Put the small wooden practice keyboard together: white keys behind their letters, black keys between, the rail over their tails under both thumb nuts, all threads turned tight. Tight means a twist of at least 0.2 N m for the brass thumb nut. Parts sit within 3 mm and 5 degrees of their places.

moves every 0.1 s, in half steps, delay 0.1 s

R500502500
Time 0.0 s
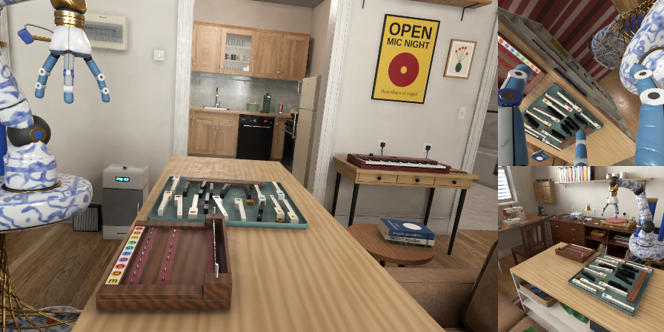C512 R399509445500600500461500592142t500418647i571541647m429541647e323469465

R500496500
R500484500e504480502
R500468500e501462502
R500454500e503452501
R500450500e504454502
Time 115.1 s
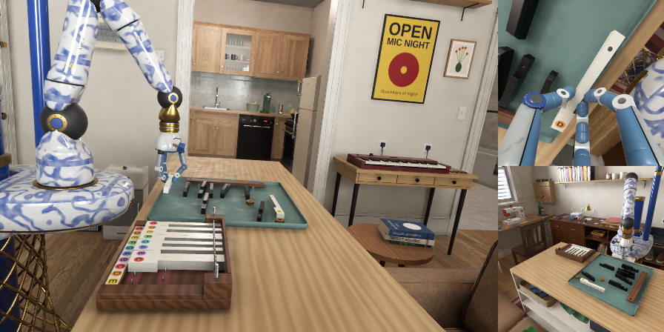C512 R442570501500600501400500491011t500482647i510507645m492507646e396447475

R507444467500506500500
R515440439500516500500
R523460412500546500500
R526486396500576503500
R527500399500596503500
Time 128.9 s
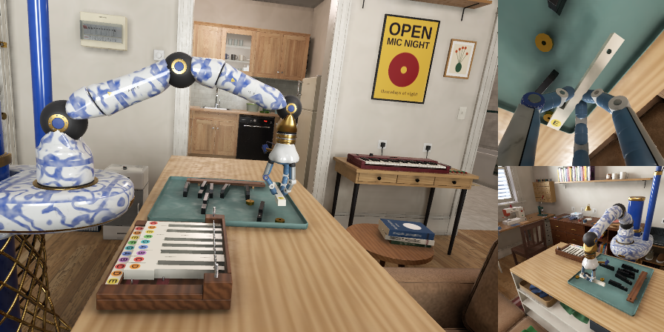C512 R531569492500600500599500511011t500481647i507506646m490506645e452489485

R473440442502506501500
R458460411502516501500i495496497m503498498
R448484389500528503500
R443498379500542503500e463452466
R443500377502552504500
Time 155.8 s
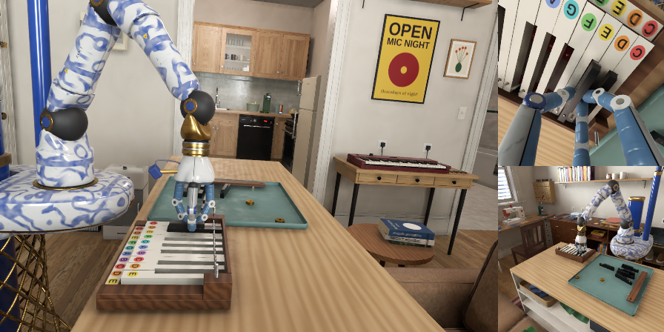C512 R476572421503599489491511599009t500482647i508506645m493506645e419457453

hold
Ri499498499
R499502502
Rt500506497m502495498
Rt500502499i500499500m501498499
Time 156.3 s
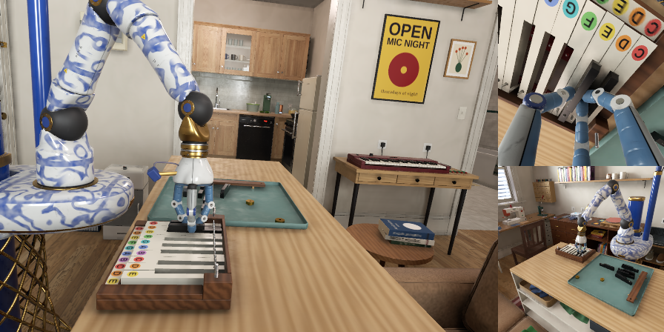C512 R476572421504599490491511599009t500482647i508506644m493506645e418457452

Rt500499500i501500500m499500500
Rt500499500i501501500m499501500
Rt500499500i502502500m498501500
Rt500498499i503502500m497502500
Rt500497499i504503500m496502500
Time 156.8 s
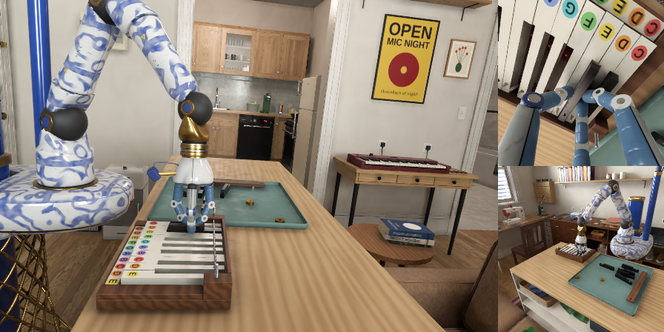C512 R476572421504599490491511599012t500479647i509506644m492506645e418457452

Ri505503501m496502500
Rt500499500
Rt500502501i504503502m497502501
Rm498502501
Rt500502500
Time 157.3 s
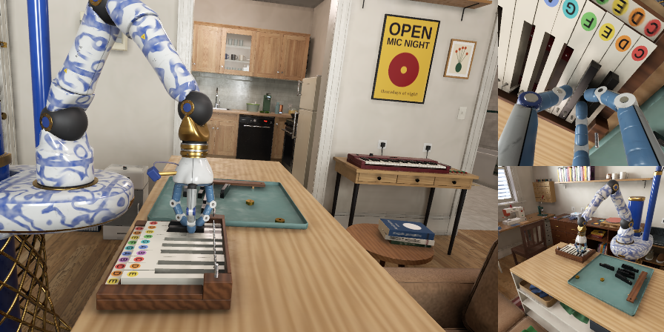C512 R476572421504599490491511599017t500478647i512507644m489508645e418457452

Ri503503502m499502501
hold
Ri503504502m499503501
R500502500t500498500i506505502m496504501
R500488500i509507503m491506502
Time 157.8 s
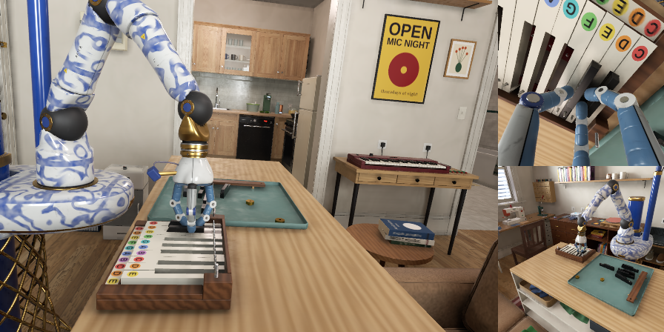C512 R476572420504599490491511599017t500479647i513507644m488508645e418457452

R500470503i510507503m489506502
R499450510m493503501
R500442524500504500500i502501501m498499500
R501450554501524498500i498498500m501498500
R502464586505548497500i497497499
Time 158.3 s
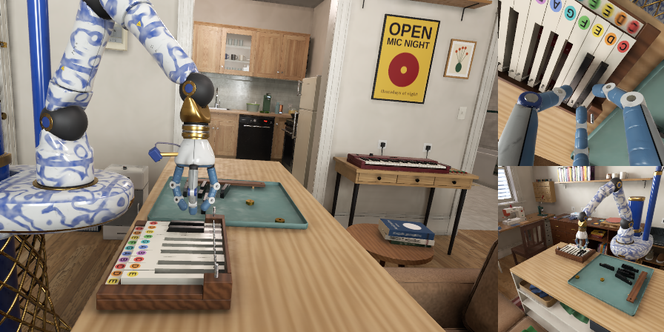C512 R476563423504599490492511599034t500477647i523514647m479513647e413454455

R502482608508576494500
R503496613511596494500
R504504615511604496500
R504504615511606496500
R501502615511606496500
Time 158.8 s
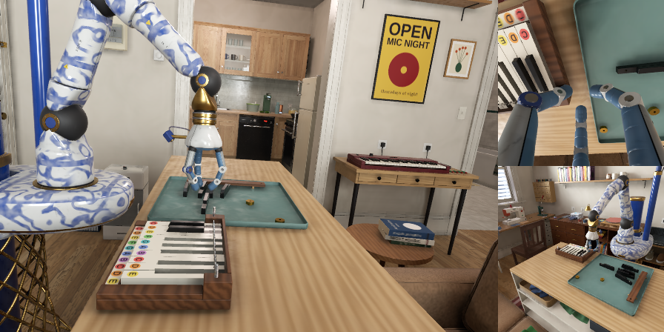C512 R476557453502600494566503575030t500477647i520511647m480512647e408450466

R501504615510606498500
R502512610508592499500
R504524606507572501500
R501542578506542500500
R500560545503516500500
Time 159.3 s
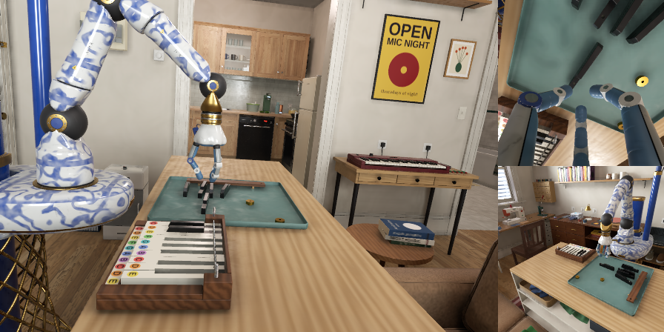C512 R476560482500600499600500505030t500477647i520511647m480512647e410451474

R500560518503504500500
R500548506
R500526500
hold
hold
